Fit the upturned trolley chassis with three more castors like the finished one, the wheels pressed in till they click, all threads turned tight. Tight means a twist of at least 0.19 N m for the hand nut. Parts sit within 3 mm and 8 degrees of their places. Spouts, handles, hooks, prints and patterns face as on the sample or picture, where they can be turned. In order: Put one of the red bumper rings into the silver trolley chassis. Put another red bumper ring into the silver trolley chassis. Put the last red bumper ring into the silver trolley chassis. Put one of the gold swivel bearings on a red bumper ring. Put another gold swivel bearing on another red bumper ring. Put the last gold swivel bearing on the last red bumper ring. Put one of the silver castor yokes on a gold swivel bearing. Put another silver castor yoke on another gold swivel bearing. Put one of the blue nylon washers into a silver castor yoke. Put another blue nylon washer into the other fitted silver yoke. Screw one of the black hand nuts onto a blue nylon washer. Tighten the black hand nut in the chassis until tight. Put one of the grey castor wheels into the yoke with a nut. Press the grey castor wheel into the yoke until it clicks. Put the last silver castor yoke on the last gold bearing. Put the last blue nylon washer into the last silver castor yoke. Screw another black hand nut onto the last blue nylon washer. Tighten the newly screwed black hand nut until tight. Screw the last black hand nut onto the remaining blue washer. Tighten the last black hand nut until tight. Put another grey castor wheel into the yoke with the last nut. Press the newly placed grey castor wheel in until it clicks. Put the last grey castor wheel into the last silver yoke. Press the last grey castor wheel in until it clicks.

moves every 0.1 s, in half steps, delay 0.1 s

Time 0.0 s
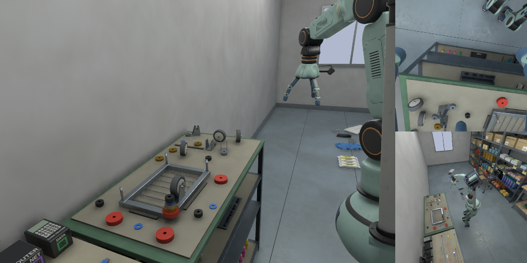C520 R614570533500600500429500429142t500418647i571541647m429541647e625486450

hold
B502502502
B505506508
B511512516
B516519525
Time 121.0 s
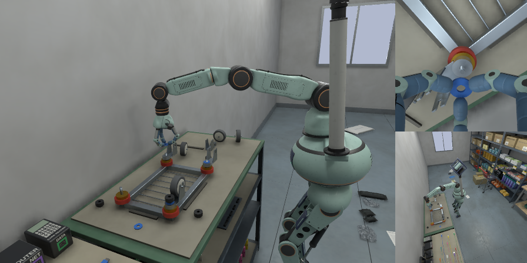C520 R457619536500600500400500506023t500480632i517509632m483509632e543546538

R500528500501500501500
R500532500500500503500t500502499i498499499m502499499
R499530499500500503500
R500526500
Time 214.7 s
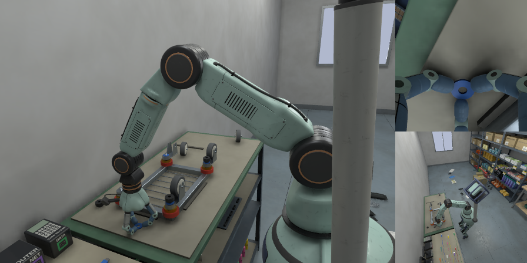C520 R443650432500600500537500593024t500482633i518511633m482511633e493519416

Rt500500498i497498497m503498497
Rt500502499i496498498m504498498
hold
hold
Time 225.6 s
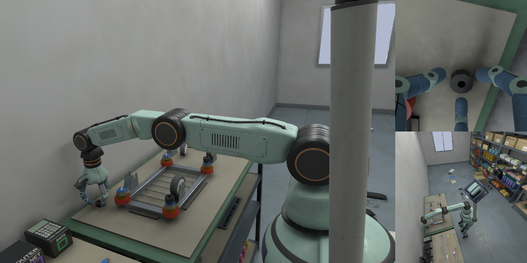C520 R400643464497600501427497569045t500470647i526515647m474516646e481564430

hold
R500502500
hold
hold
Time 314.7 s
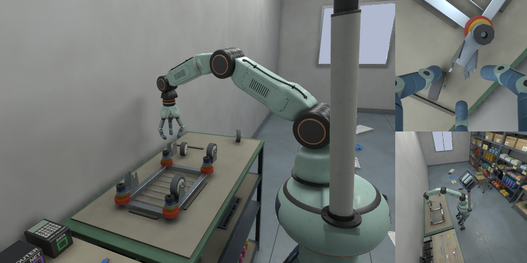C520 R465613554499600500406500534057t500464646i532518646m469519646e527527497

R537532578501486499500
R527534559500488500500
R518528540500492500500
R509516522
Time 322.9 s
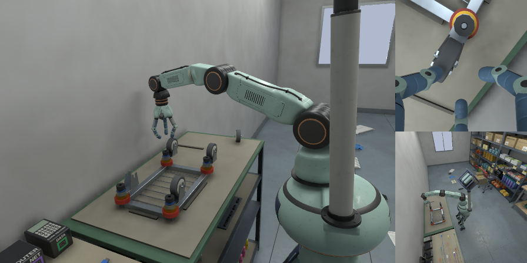C520 R456613554503600499410504543052t500466647i529517646m471517646e520541499

R500516500
R500520500
R499526501
R499532501
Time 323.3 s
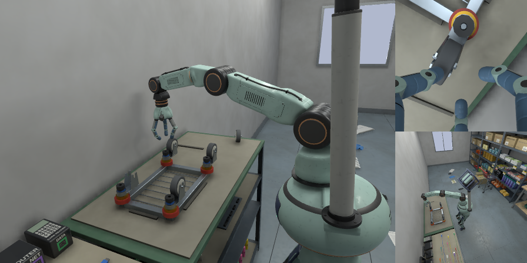C520 R456614553503600499410504543051t500467646i529517646m471517646e520542499

R497536503
R496538504t500497502
Rt500495503
R493538504
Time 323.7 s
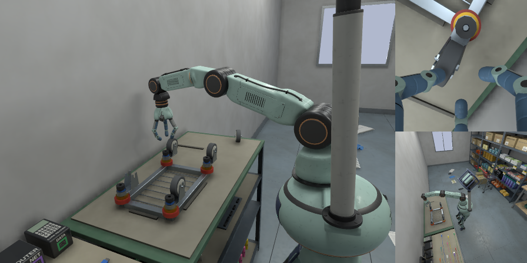C520 R457614553505600498410505543049t500469644i529517646m471517646e519544500

Rt500494504
Rt500493505
R493536504t500492505
R493526504t500491505
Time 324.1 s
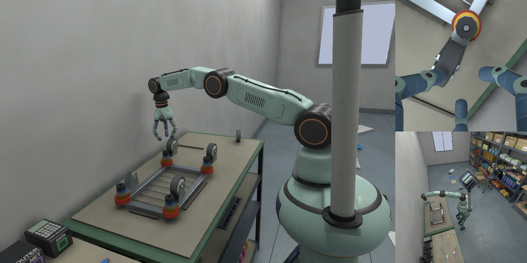C520 R457615553505600498410506543049t500470644i529517646m471517646e519545500

R491516505t500491505
R491504505t500490505
R494492505t500491504
R504474507
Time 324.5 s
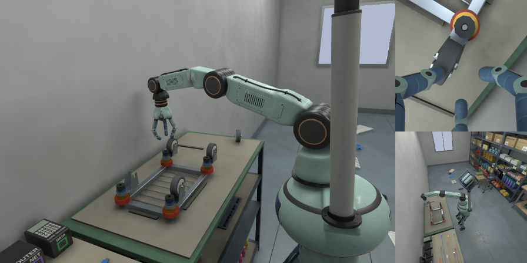C520 R456614553505600498410505543051t500466648i529517646m471517646e519544500

R515460513501498504500t500497500
R544466530500494503500t500504497
R573486547501492501500t500506497
R589502554501490501500t500505498
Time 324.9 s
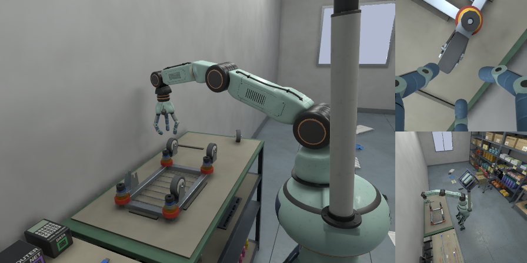C520 R460607557503600498409503541055t500461649i529517646m471517646e523537500

R591508554500490500500
R590512556500490500500
R590514556500490500500
R590516556500490500500
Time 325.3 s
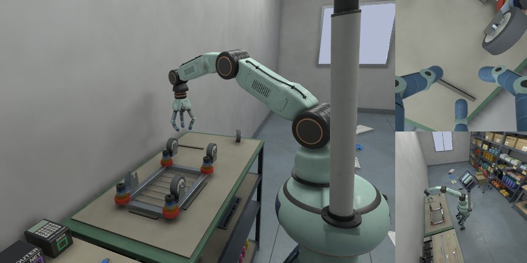C520 R480609568502600499406503535052t500465647i529517646m471517646e533527505

R590516556500490500500
R590514556501490501500
R590514556501490501500
R590516556500490500500
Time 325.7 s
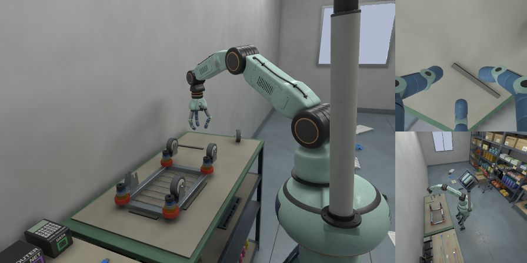C520 R499612580501600499404501527052t500466647i529517646m471517646e543525510

R587516556500490500500
R587514556500490500500
R589514554501490499500
R591516554501490499500
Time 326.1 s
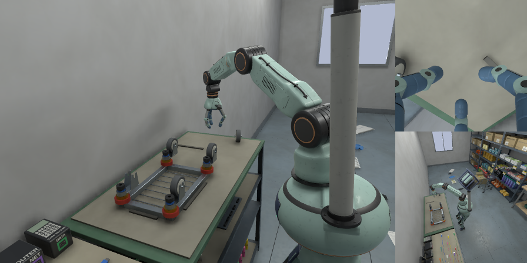C520 R519615592501600499402501520052t500466647i529517646m471517646e552527517

R590516556501490501500
R590516556501490501500
R586514554501490501500
R571512544500492500500
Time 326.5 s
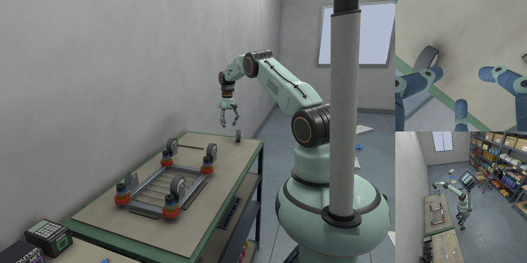C520 R539618604500600500401500512052t500466647i529517646m471517646e561532524

R550510530501494499500
R526504517
hold
R500500500500500500500
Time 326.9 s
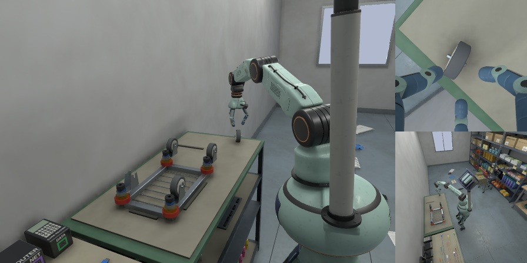C520 R550620611500600500400500507052t500466647i529517646m471517646e567538528

hold
R500504500t500498499i503501500m497501500
R500516500500498500500
R503530500500496500500t500498500m498501500
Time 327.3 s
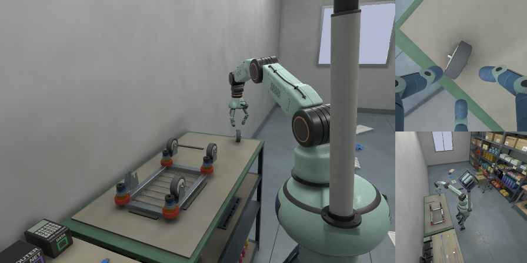C520 R550621611500600500400500507054t500465646i530518646m470517646e567538528

R504544499500496500500
R503548500500496500500
R501538499
R500526500
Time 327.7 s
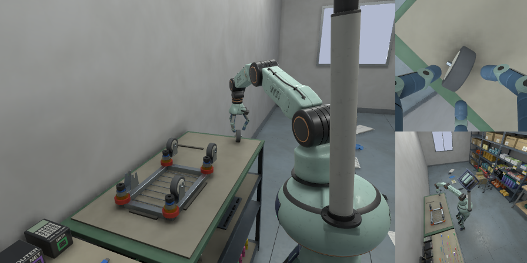C520 R551630611500600500400500504057t500463647i532518646m469518646e567541530

R500516500
R500510500
hold
R500502500
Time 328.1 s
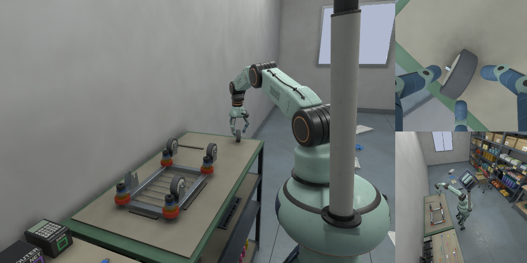C520 R551633611500600500400500504057t500463647i532518646m469518646e567543530

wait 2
Rt500506500i495497500m505497500
Rt500512500i490494500m510494500
Rt500512500i490494500m510494500
Rt500512500i490494500m510494500
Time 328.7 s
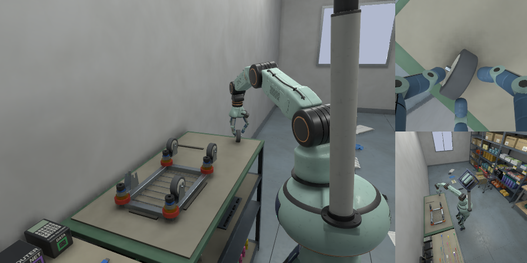C520 R551633611500600500400500504042t500472647i526515647m475514647e567543530

Rt500512500i490494500m510494500
Rt500500499i489494500m499500500
Rt500505497i496496497m504496497
Rt500512494i492492493m511491493
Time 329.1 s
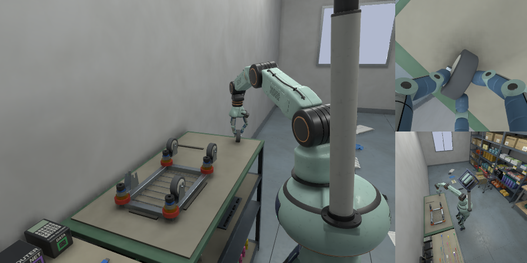C520 R551633611500600500400500504031t500475648i517512648m480513648e567543530

Rt500519492i488490490m518488490
Rt500520492i486488491
Ri489488493m511488493
Rt500518492i493487495m506487495
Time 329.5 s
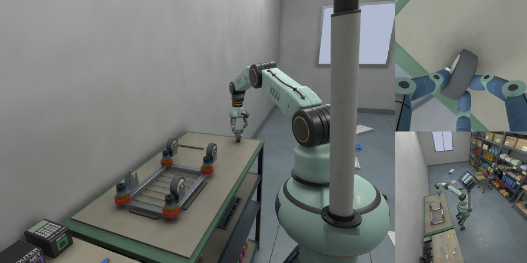C520 R551633611500600500400500504022t500476647i512512644m489512644e567543530

Ri494487495m505486495
hold
Ri495486495m505485495
R500496500
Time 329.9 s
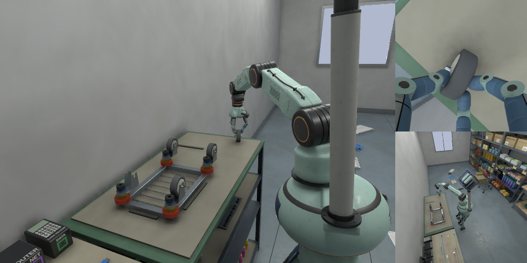C520 R551633611500600500400500504022t500476647i512511644m488511644e567543530

R496478496t500519492i497486495m504485495
R489460488500502500500
R466454466500504500500
R443460441500504500500t500520491i498486496m502485495
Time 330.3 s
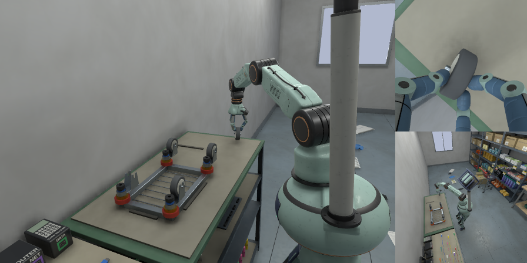C520 R549628609500600500400500505022t500476647i512511644m489511644e567540529

R431470425500506500500
R428478422500506500500i499485496m501484495
R428482422497506500500
R429482424497506500500
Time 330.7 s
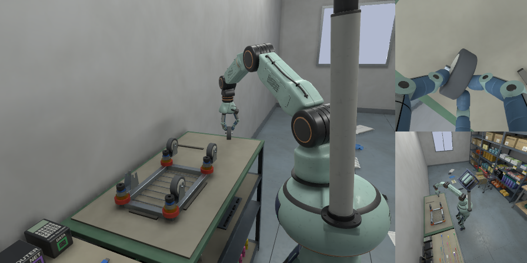C520 R534622594500600501400500509022t500475647i512510644m488510644e559525519

R426484424500506500500
R428482425500506500500
R428482422499506501500
R429484424497506500500i500485496
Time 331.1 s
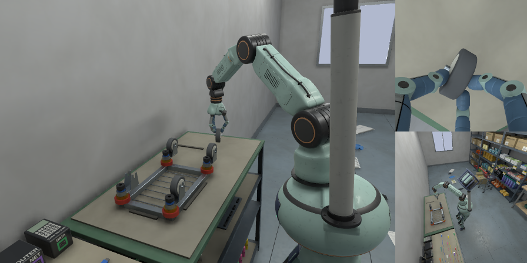C520 R518618577500600501401500514022t500475647i512510644m488510644e552516509

R429484424499506499500
R428482425500506500500
R426482424499506501500
R429484424499506501500
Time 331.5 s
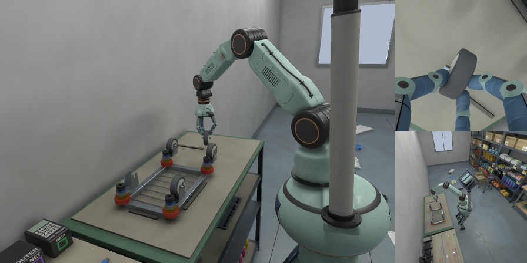C520 R502614561500600501402500518022t500475647i512510644m488510644e545510499

R429484424500506500500
R428482425500506500500t500521490i500486496m501485496
R428484422499506501500
R429484424499506501500
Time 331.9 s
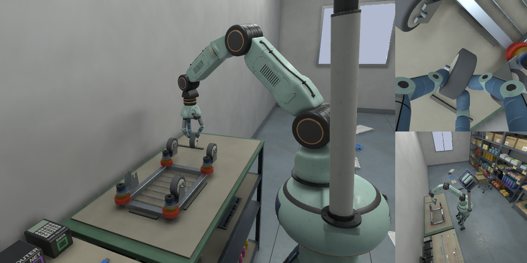C520 R486611544500600501403500523022t500475647i512510644m488510644e540507490

R428484425500506500500
R428484425500506500500
R428484422497506500500
R428484422499506501500
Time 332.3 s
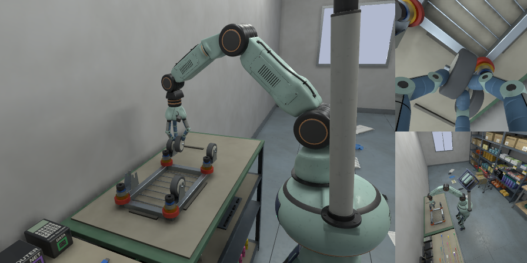C520 R470608527500600500404500528022t500475647i512510644m488510644e534506483

R428484425500506500500
R426482424500506500500
R426482424499506501500
R428484422499506501500
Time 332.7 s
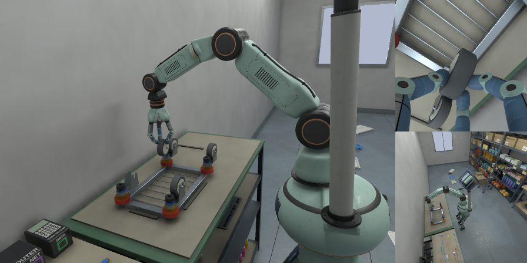C520 R454604511500600500405500532022t500475647i512510644m488510644e527509475

R428484422500506500500
R426484424500506500500
R428484425499506501500
R428484425499506501500
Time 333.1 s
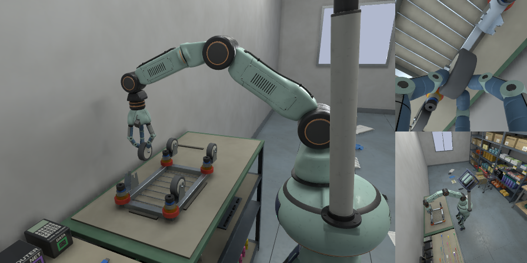C520 R438600495501600500407500537022t500475647i512510644m488510644e519515469

R428484425500506500500
R429486427500506500500
R443488441
R459490456500502503500
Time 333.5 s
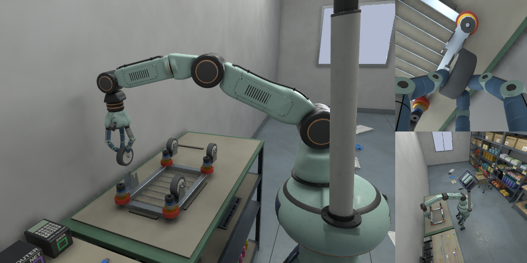C520 R423597479501600500409501541022t500475647i512510644m488510644e508527462

R480494478
hold
hold
hold
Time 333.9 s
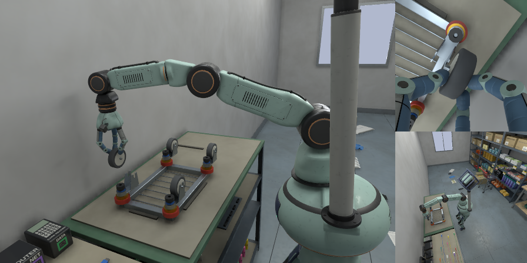C520 R419596474500600500409500541022t500475647i512510644m488510644e505534459

R514506506499504499500
R532512511499508499500
R541518514500508497500
R539522513500508497500
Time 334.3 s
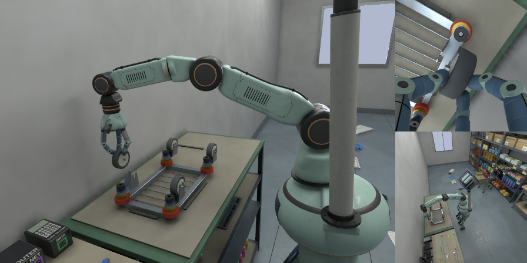C520 R423598476500600499410501545022t500475647i512510644m488510644e507529460

R525526509499506499500
R514526506
R506530503
R501536499
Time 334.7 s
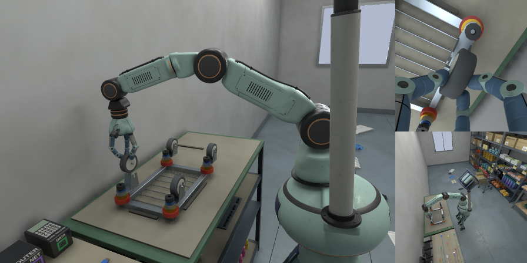C520 R428604478501600499412502547022t500475647i512510644m488510644e510524461

R501538499
R500534500
R500528500
R500522500
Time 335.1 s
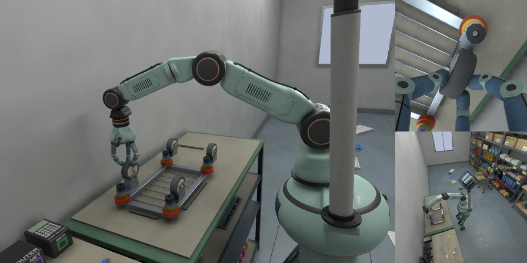C520 R428612478502600499412502547022t500475647i512510644m488510644e509526461

R500518500
R500516500
R496516501500492500500
R493514501500486500500
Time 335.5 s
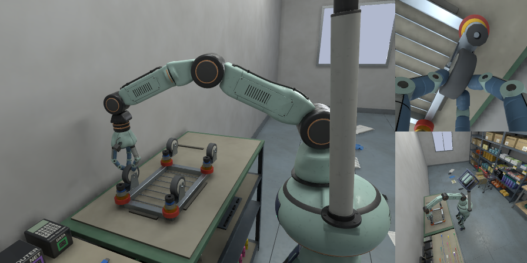C520 R428616478501600499412502547022t500475647i512510644m488510644e508527461

R494508503500490500500
hold
R500500500
hold
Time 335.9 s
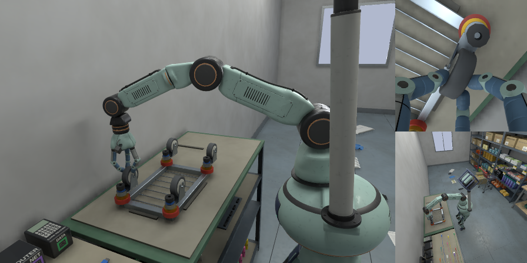C520 R427618478502600499409502541022t500475647i512510644m488510644e507530462

Rt500517493i498493498m503493497
Rt500506498i500496499m500496499
R500498500t500499500i501500500m499500500
R500496500t500496500i503501500m497501500
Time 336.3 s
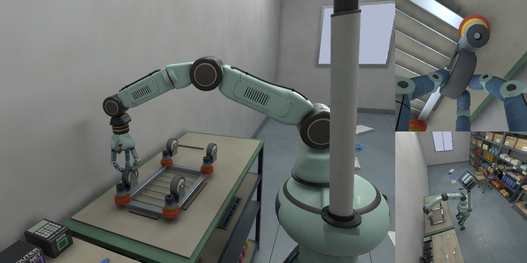C520 R427618478502600499409502541023t500474647i512510645m488511645e507530462

R500492500t500495500i505502500m495502500
R499484501t500490499i515507501m484507501
R496476501t500493500i514506502m485506502
R490474504t500498499
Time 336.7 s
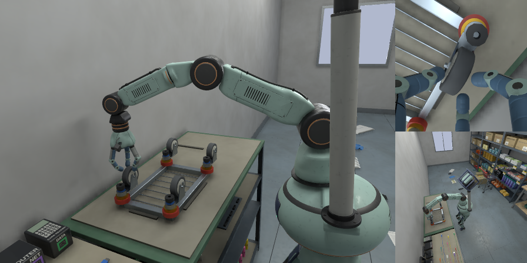C520 R427615478502600499409502541041t500466647i521514645m479515645e508529461

R484478506m495501501
R480488511
R477498510i501500500
R483506508i501500500
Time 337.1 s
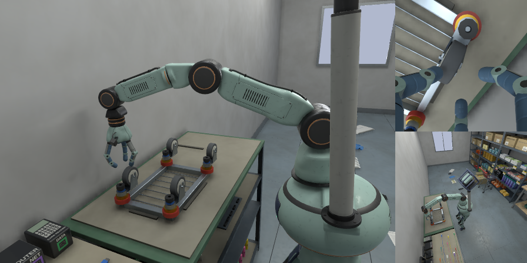C520 R424611480502600499409502541051t500466646i528517646m471517647e506532462

R488512505
R496514501
R499514501
R500514500
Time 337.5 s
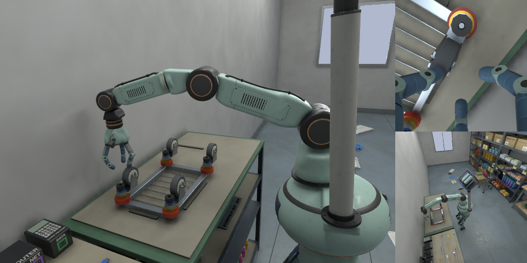C520 R421613481502600499409502541051t500466646i529517646m471517647e504538463

R500520500
R499526501t500499501
R499532501t500498502
R497536503
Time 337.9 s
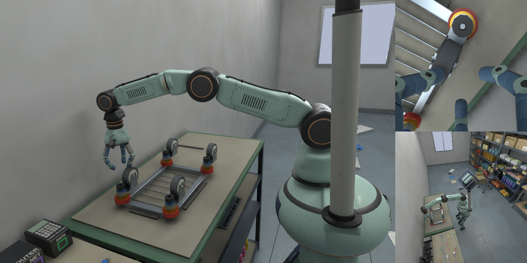C520 R422614481502600498409503541050t500468645i529517646m471517647e504539463

R496538501t500496503
R494538503501500501500t500495504
R494538503t500494505
Rt500493505
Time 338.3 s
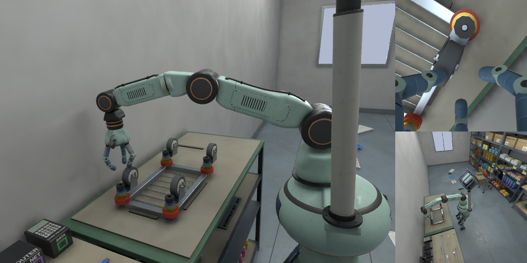C520 R422614480504600498409505541049t500470644i529517646m471517647e503540463

Rt500491505
R493536504t500490505
R493528504t500489505
R493516504t500489505
R493506504t500489505
